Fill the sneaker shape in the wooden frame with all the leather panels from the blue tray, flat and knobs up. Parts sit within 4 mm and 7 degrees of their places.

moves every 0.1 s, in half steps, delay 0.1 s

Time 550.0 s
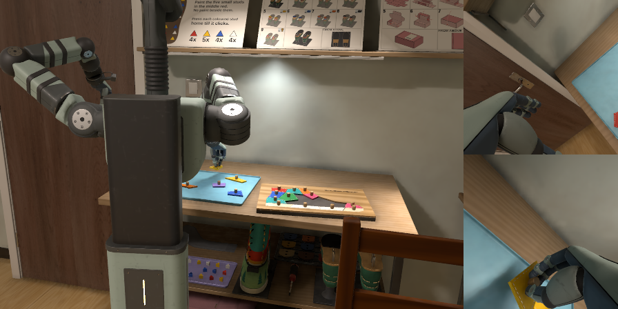C516 R489632681500600500547500588007t512529605i520548606m506548605r491534554e493535611 L381566643500600500493500400080t513510603i518411604m503411605r489410602e338521568

R594498425501470502500
R598500422499470502500
R599500422499470502500
R599498422499470502500
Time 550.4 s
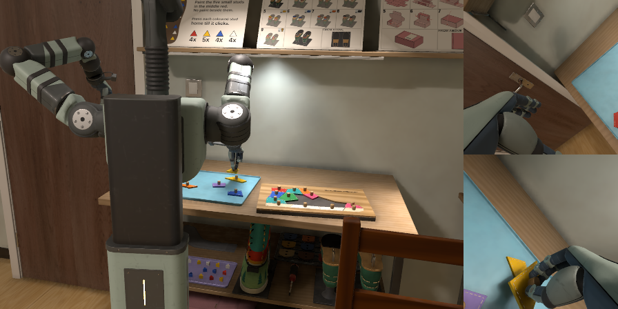C516 R509632666499600500528500596007t512529605i520548606m506548605r491534554e512524605 L381566643500600500493500400080t513510603i518411604m503411605r489410602e338521568

R598498422501468502500
R598498424501468502500
R600498423499468502500
R600500423501468502500
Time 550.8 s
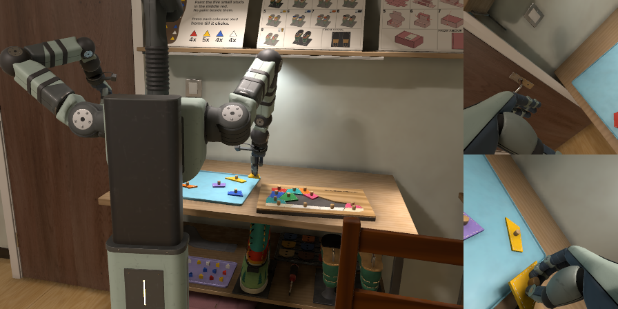C516 R528632651499600500508500600007t512529605i520548606m506548605r491534554e535520594 L381566643500600500493500400080t513510603i518411604m503411605r489410602e338521568

R598500424501468502500
R599498426501468502500
R595498427501470502500
R592502430501472502500
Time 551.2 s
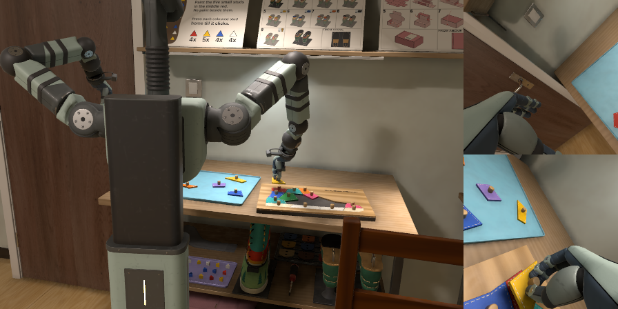C516 R550632634498600499484501599007t512529605i520548606m506548605r491534554e553522579 L382566643500600500493500400080t513510603i518411604m503411605r489410602e338521568

R579510438501474502500
R564518449500480500500
R544526466500488500500
R524528482500494500500
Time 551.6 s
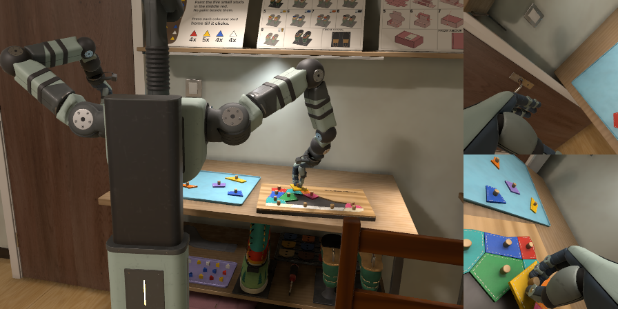C516 R570634619497600499463500593007t512529605i520548606m506548605r491534554e562527570 L382566643500600500493500400080t513510603i518411604m503411605r489410602e338521568

R508522493
R501514498
hold
hold
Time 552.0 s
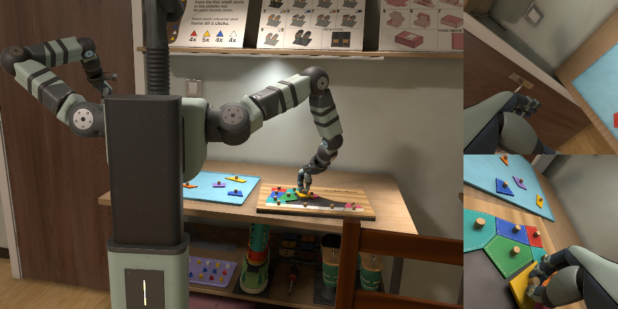C516 R573639616497600499460500592007t512529605i520548606m506548605r491534554e565533570 L382566643500600500493500400080t513510603i518411604m503411605r489410602e338521568

hold
hold
R498498499
R496498499500498500500
R496498499
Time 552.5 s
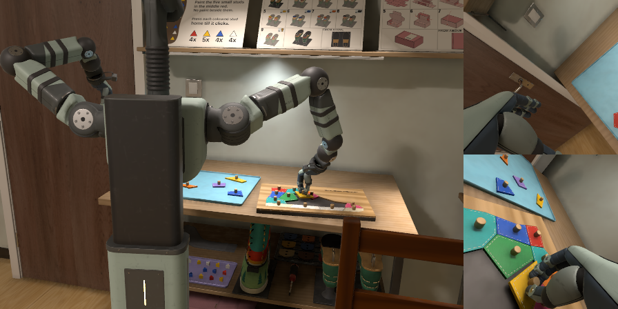C516 R573640616497600499461500592007t512529605i520548606m506548605r491534554e565533570 L382566643500600500493500400080t513510603i518411604m503411605r489410602e338521568

hold
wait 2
R499502498
R500506500501500498500
R500508500
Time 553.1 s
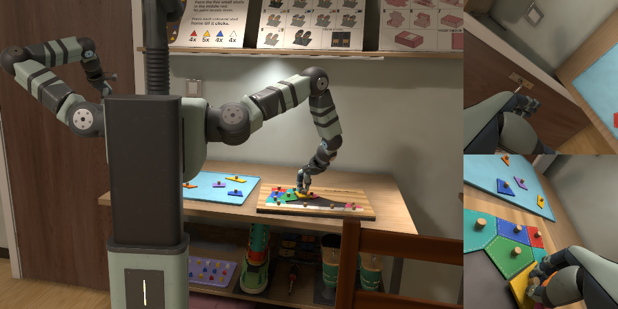C516 R573640617497600498460500592007t512529605i520548606m506548605r491534554e565533570 L382566643500600500493500400080t513510603i518411604m503411605r489410602e338521568

R498508499
R498506501
R497504503
R495502504
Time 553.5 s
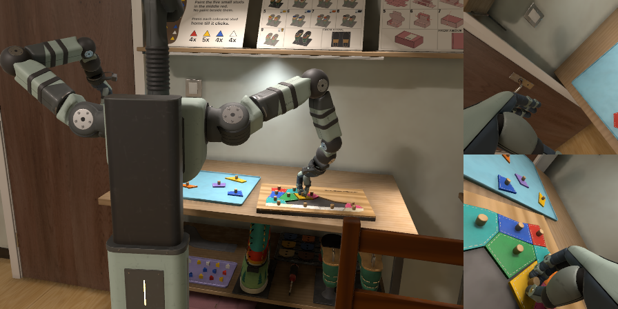C516 R573642617498600499460500592007t512529605i520548606m506548605r491534554e565534571 L382566643500600500493500400080t513510603i518411604m503411605r489410602e338521568

R495500504
hold
hold
hold
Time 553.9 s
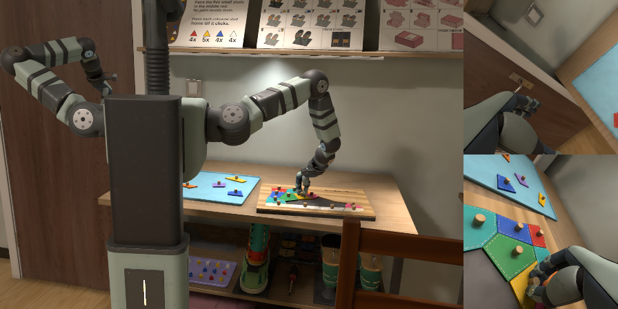C516 R572642618498600499460500592007t512529605i520548606m506548605r491534554e565535571 L382566643500600500493500400080t513510603i518411604m503411605r489410602e338521568

R500500500t501502500i500498500
Rt501500500i500499500m500499500
R499500498t500499500i500501500m500501500
hold
R499492498t500499500i500502500m500502500
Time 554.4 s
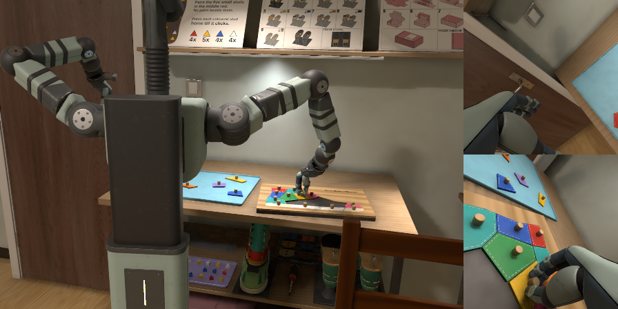C516 R572642618498600499460500592008t512528605i520549606m506548605r491534554e565535571 L382566643500600500493500400080t513510603i518411604m503411605r489410602e338521568

R498484499t500498500i500502500m500502500
R494472500t500495500i500506500m500505500
R486464502t500494500i500507500m500507500r500500501
R468468512t501496500
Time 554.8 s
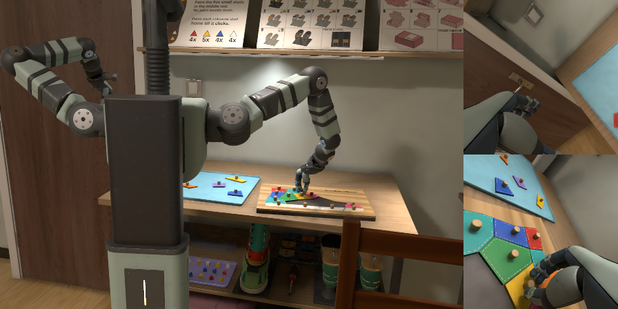C516 R572639618498600499460500592013t512526605i520551606m506551605r491534554e564532571 L382566643500600500493500400080t513510603i518411604m503411605r489410602e338521568

R446480523500498500500i500503499e481476512
R424490533
R410496540500498500500
R398498544499498498500
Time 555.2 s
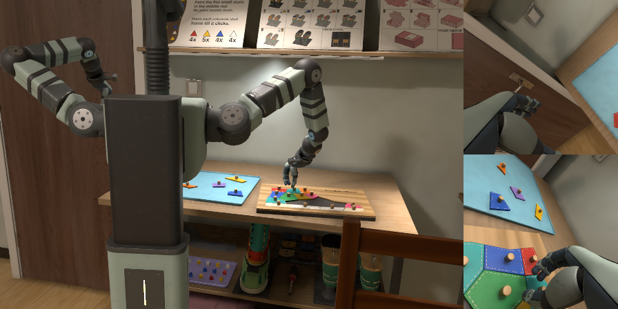C516 R559635625498600499459500591022t513522605i520557605m506557605r491534555e560527574 L382566643500600500493500400080t513510603i518411604m503411605r489410602e338521568

R393498545499496498500
R391498546
R393498547502498499500
R393498547502496499500
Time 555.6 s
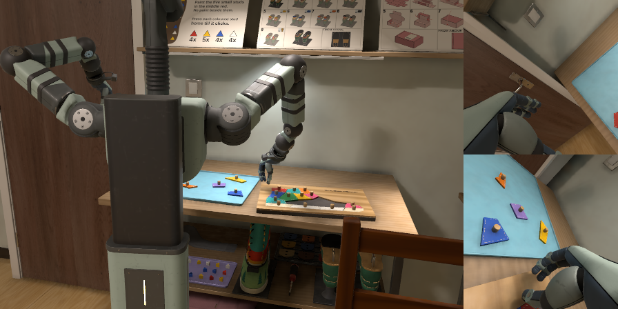C516 R538635634499600499457501590023t513522605i520557605m506557605r491534555e550524585 L381566643500600500493500400080t513510603i518411604m503411605r489410602e338521568

R393498545
R393498547500498500500
R395500547501498498500
R400502543501496498500
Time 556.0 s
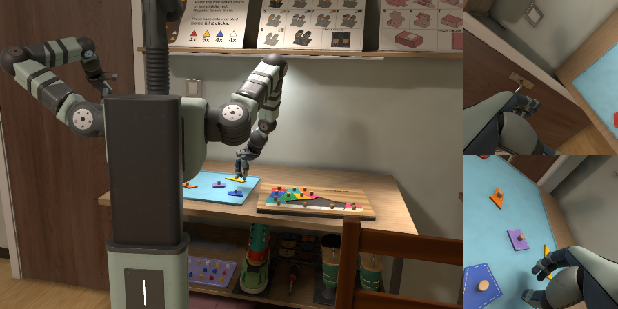C516 R512635647499600499455500589023t513522605i520557605m506557605r491534555e536524596 L381566643500600500493500400080t513510603i518411604m503411605r489410602e338521568

R410502540
R428508532
R448512522
R472510511
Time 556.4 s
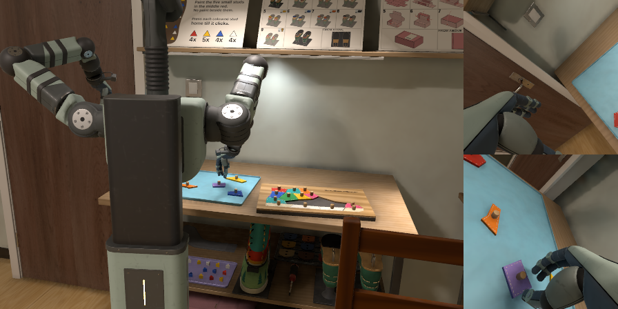C516 R493636655500600499454500589023t513522605i520557605m506557605r491534555e522526604 L381566643500600500493500400080t513510603i518411604m503411605r489410602e338521568

R489508505
hold
R501500498500498500500
hold
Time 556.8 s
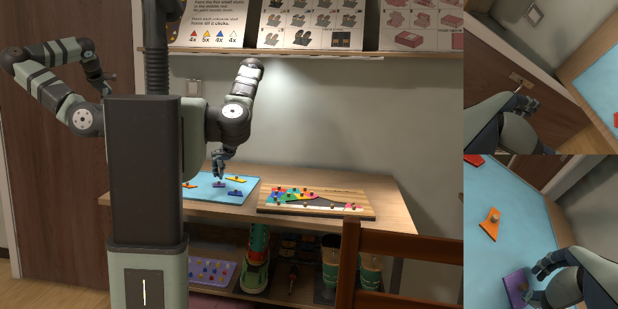C516 R490638657500600500454500589023t513522605i520557605m506557605r491534555e518528606 L381566643500600500493500400080t513510603i518411604m503411605r489410602e338521568

hold
R502498499
hold
R502502499
R504510499
R503520497
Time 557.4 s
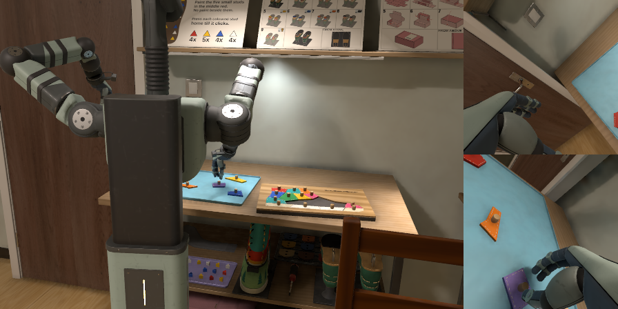C516 R491638657500600500453500588023t513522605i520557605m506557605r491534555e519528606 L381566643500600500493500400080t513510603i518411604m503411605r489410602e338521568

R501526498
R502524499
R501518498
R501510498
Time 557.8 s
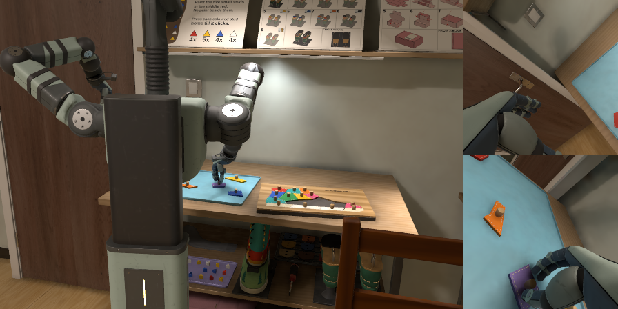C516 R491643657500600499453501588023t513522605i520557605m506557605r491534555e519532608 L381566643500600500493500400080t513510603i518411604m503411605r489410602e338521568

hold
hold
Rt500504500i500499501m500498500
Rt500507500i500496501m500495500
Ri500495500
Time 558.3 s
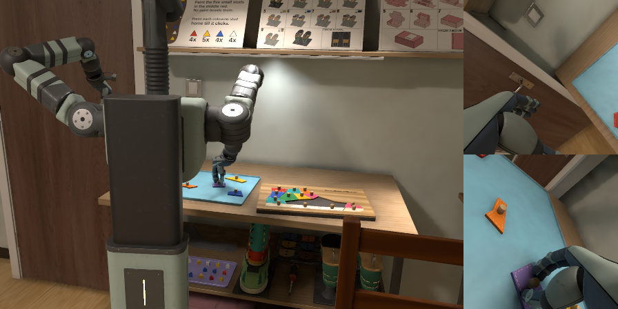C516 R491645657500600500453500588022t513522605i520557605m506557605r491534555e519533609 L381566643500600500493500400080t513510603i518411604m503411605r489410602e338521568

Rt500506500i499493500m500495500
Rt500506500i499493500m500495500
Rt500506500i500494500m500495500
Rt500502499i500497499m500499499
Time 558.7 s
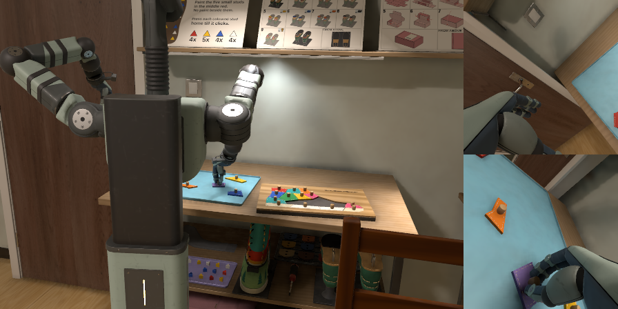C516 R491645657500600500453500588010t513529605i520551606m506551605r491534555e519533609 L381566643500600500493500400080t513510603i518411604m503411605r489410602e338521568

Rt500504498m499499499
Rr500500499
R501492498
R501484498
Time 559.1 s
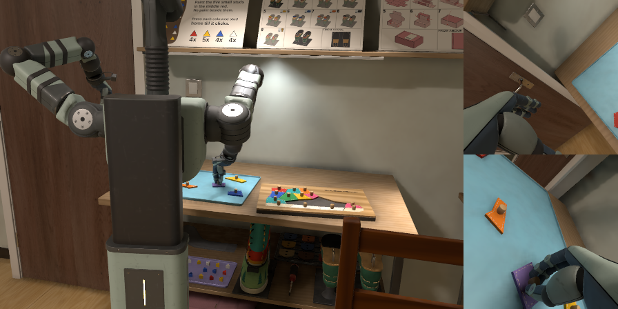C516 R491645657500600500453500588007t512530605i520550606m505550605r491534555e519533609 L381566643500600500493500400080t513510603i518411604m503411605r489410602e338521568

R501476498
R501472498
R502478499
hold
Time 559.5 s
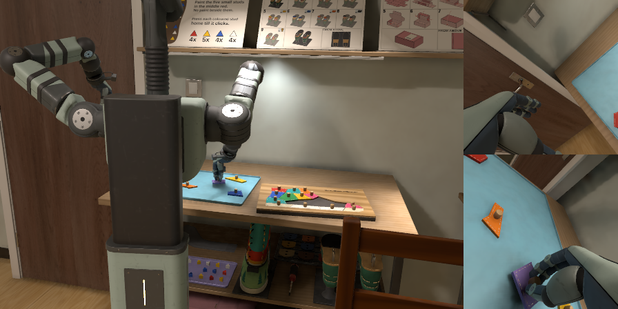C516 R491640657500600500453500588007t512530605i520550606m505550605r491534554e519530607 L381566643500600500493500400080t513510603i518411604m503411605r489410602e338521568

hold
hold
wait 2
R503500497
hold
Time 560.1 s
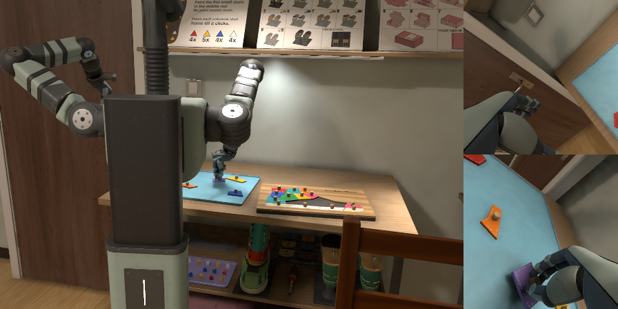C516 R491639657500600500453500588007t512530605i520550606m505550605r491534554e519529607 L381566643500600500493500400080t513510603i518411604m503411605r489410602e338521568

hold
hold
R501490498
R501482498
R507472496500502500500
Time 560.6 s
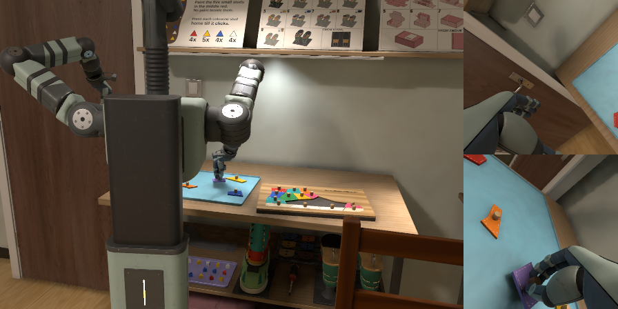C516 R491639657500600500453500588007t512530605i520550606m505550605r491534554e519528606 L381566643500600500493500400080t513510603i518411604m503411605r489410602e338521568

R514468492502504499500
R533472484502508499500
R553482474500514500500
R577492464500520500500
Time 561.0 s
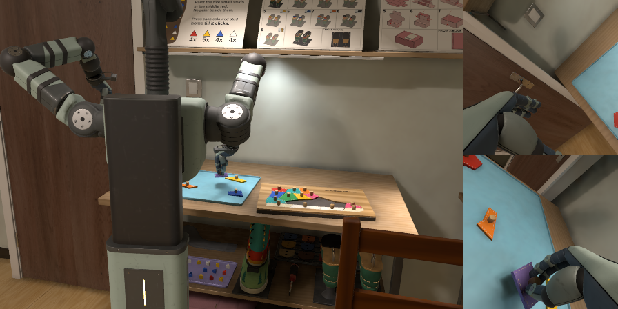C516 R495633655501600500456500590007t512530605i520550606m505550605r491534554e521523603 L381566643500600500493500400080t513510603i518411604m503411605r489410602e338521568

R593498455500524500500
R602498450500526500500e569494460
R608498448502528499500e572496455
R610500448502528499500
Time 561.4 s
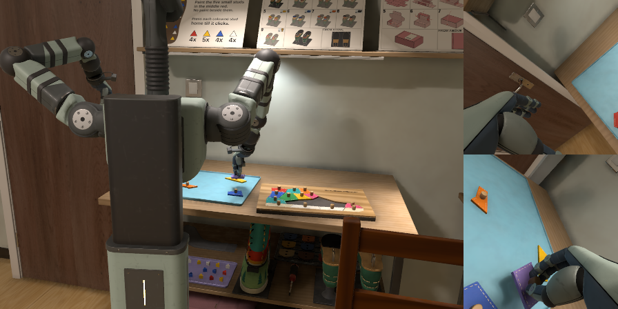C516 R514632646501600500472500596007t512530605i520550606m505550605r491534554e533520595 L381567643500600500493500400080t513510603i518411604m503411605r489410602e338521568

R608498448500528500500
R608498448500530500500
R608500448500530500500
R608500448502528499500
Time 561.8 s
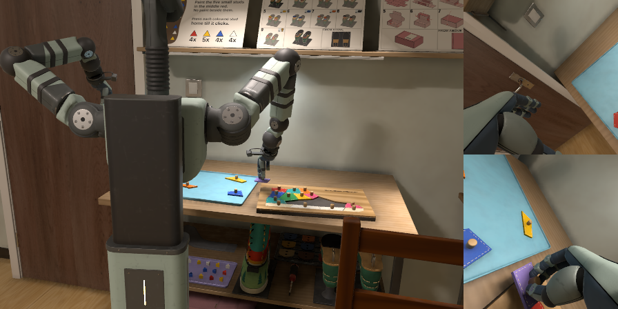C516 R538632635501600501494499600007t512530605i520550606m505550605r491534554e547519584 L381566643500600500493500400080t513510603i518411604m503411605r489410602e338521568

R608500448502528499500
R608498448500530500500
R608498450500530500500
R604500451502528499500
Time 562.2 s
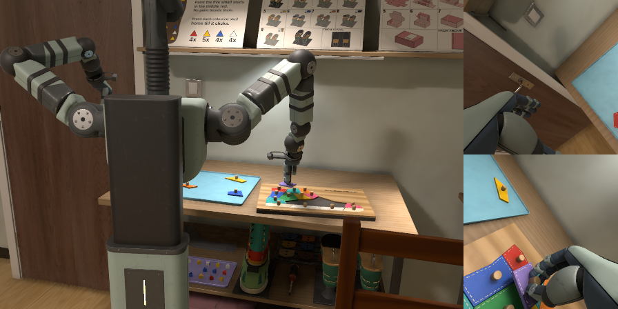C516 R559632625501600502513498599007t512530605i520550606m505550605r491534554e556520572 L382566643500600500493500400080t513510603i518411604m503411605r489410602e338521568

R601504453502526499500
R588510459500522500500
R569518464499518498500
R545524476499514498500
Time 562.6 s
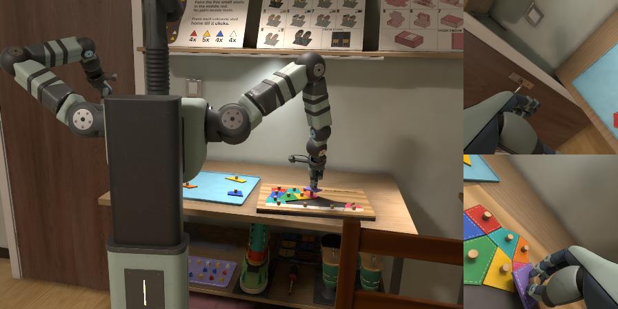C516 R583633613501600502535498594007t512531605i520550606m505550605r491534554e561522565 L382566643500600500493500400080t513510603i518411604m503411605r489410602e338521568

R525526486500508500500
R511522495
R501514498
hold
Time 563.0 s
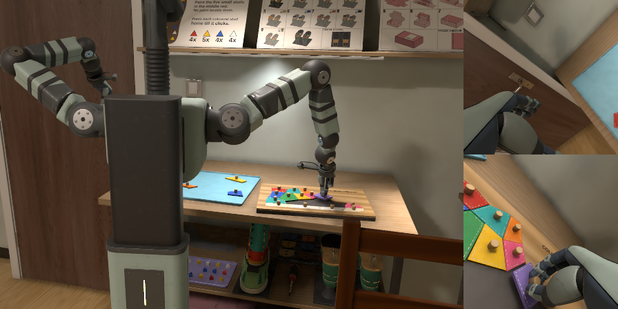C516 R590639610501600502541498591007t512531605i520550606m505550605r491534554e565528564 L382566643500600500493500400080t513510603i518411604m503411605r489410602e338521568

R498500499
hold
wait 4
R498496499
hold
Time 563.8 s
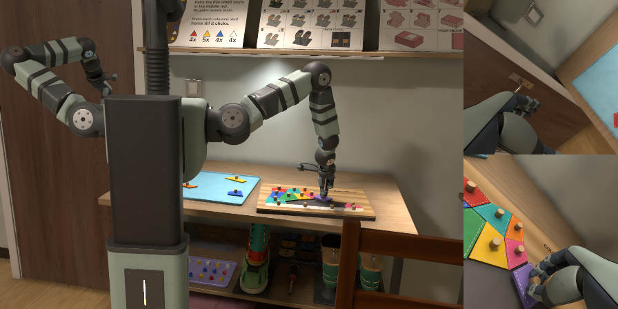C516 R590640610501600502541498591007t512531605i520550606m505550605r491534554e565528564 L382566643500600500493500400080t513510603i518411604m503411605r489410602e338521568

hold
hold
R498502499
R498506499
R499508498
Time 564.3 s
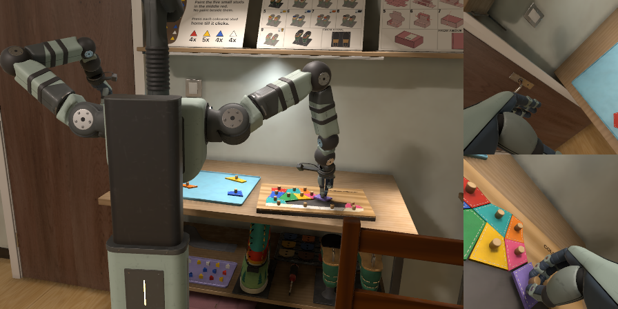C516 R590639610501600502541498591007t512531605i520550606m505550605r491534554e565528564 L382566643500600500493500400080t513510603i518411604m503411605r489410602e338521568

R499506498
R499504498
R498504501
R497502503
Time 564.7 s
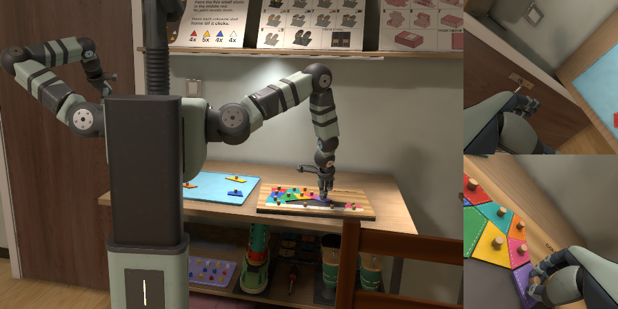C516 R590641610501600502541498591007t512531605i520550606m505550605r491534554e566530564 L382566643500600500493500400080t513510603i518411604m503411605r489410602e338521568

R497502505
R499500502
hold
hold
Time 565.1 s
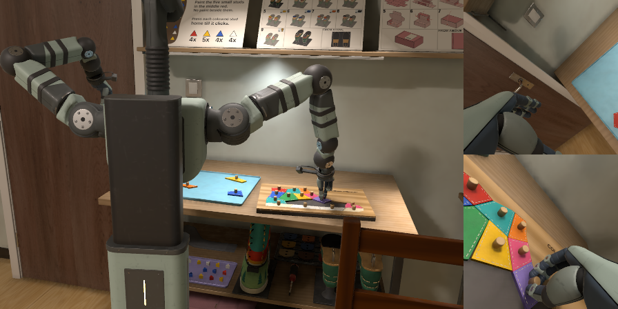C516 R590642611501600502541498591007t512530605i520550606m505550605r491534554e566531565 L382566643500600500493500400080t513510603i518411604m503411605r489410602e338521568

Rt501502500i500499500
R499500498t500499500i500499500m500499500e504504493
Ri500501500m500501500
hold
